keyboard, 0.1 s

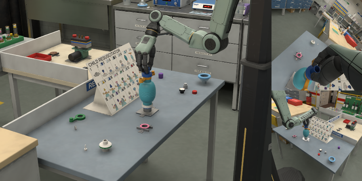R 42 749 2057, 0 100 0, -59 0 -81, 19, tips 20 35 149, 31 73 151, 8 74 150, -14 52 67. Base. Camera 994, -1 39 92, 100 2 0

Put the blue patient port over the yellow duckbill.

> f2 x15
